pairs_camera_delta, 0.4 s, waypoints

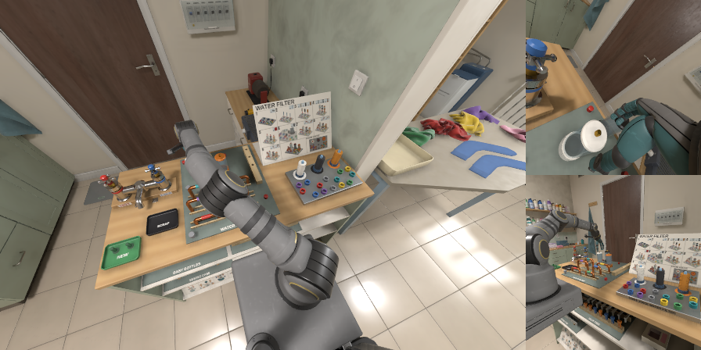R -323 -93 782, 0 63 78, -55 -65 52, 65, tips 12 1 104, 18 78 106, 3 78 105. Base. Head -19 51. Camera 1543, 0 -63 -78

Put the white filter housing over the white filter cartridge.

position x=-12 y=+3 z=+3 rotation rx=+0.1 ry=-0.3 rz=+0.0 grip=+1 thumb thumb_x=+0 thumb_y=+0 thumb_z=+0 index index_x=+0 index_y=+0 index_z=+0 middle middle_x=+0 middle_y=+0 middle_z=+0 | base forward=+0 left=+0 turn_left=+0.0
